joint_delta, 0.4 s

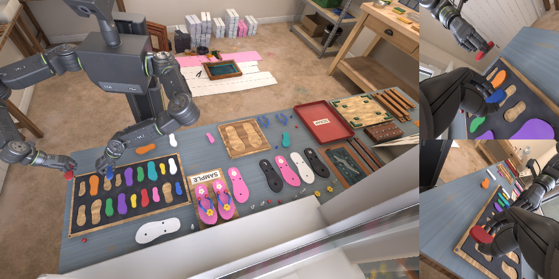R joints 88 52 -109 93 127 -57 -88, 477 -180 842, 8 4 -100, -34 94 0, 22, tips 13 22 105, 20 57 105, 5 57 105, -9 35 51, -18 34 47. L joints 96 29 -119 109 63 -29 24, 469 -3 842, 11 4 -99, -34 94 0, 17, tips 13 -24 105, 20 -53 106, 6 -53 105, -8 -34 52, -18 -34 47. Torso joints 675. Base. Camera 860 432 1678, -59 1 -81, -6 100 5

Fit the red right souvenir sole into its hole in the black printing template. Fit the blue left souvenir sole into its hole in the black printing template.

R500500500500500500500485t500504499i500498500m500499500r500500500l500499500 L398506510458378504553485t501495499i500503499m500502499r500500500l500500500 B500500500
